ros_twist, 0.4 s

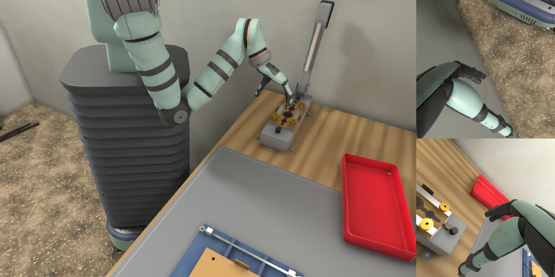R 409 -196 937, 0 0 -100, 77 -64 0, 81, tips 13 -10 103, 20 89 104, 5 90 105. L -101 384 500, -68 30 -67, -70 0 72, 81, tips 13 10 103, 18 -89 104, 3 -89 105. Base. Camera 126 -878 1366, 10 76 -64, 99 -11 3

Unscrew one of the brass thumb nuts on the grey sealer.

right_twist: {linear: {x: -0.002, y: 0.000, z: 0.001}, angular: {x: 0.00, y: 0.01, z: 0.00}}
right_gripper: {position: 0.081}
right_thumb: {thumb_x: 0.000, thumb_y: 0.000, thumb_z: 0.000}
right_index: {index_x: 0.000, index_y: 0.000, index_z: 0.000}
right_middle: {middle_x: 0.000, middle_y: 0.000, middle_z: 0.000}
left_twist: {linear: {x: 0.000, y: 0.000, z: 0.000}, angular: {x: 0.00, y: 0.00, z: 0.00}}
left_gripper: {position: 0.081}
left_thumb: {thumb_x: 0.000, thumb_y: 0.000, thumb_z: 0.000}
left_index: {index_x: 0.000, index_y: 0.000, index_z: 0.000}
left_middle: {middle_x: 0.000, middle_y: 0.000, middle_z: 0.000}
cmd_vel: {linear: {x: 0.150, y: 0.056}, angular: {z: 0.134}}
